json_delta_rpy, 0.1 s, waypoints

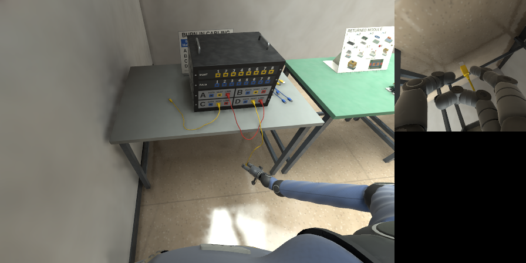R 702 -480 423, 75 3 -66, 34 84 42, 2, tips 0 -22 169, 15 30 178, -15 -25 119. Base. Head -7 49. Camera 131 -18 1561, 64 -8 -76, -13 -99 0

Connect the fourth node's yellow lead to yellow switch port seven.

{"arm": {"position": {"x": 12.6, "y": 1.8, "z": -1.2}, "rotation": {"roll": 0.1, "pitch": -3.4, "yaw": 1.2}, "thumb": {"thumb_x": 0.0, "thumb_y": -0.3, "thumb_z": 0.7}, "index": {"index_x": 0.0, "index_y": 0.7, "index_z": 0.0}, "middle": {"middle_x": 0.0, "middle_y": -0.1, "middle_z": -0.1}}, "base": {"forward": 0.0, "left": -0.1, "turn_left": 0.0}}
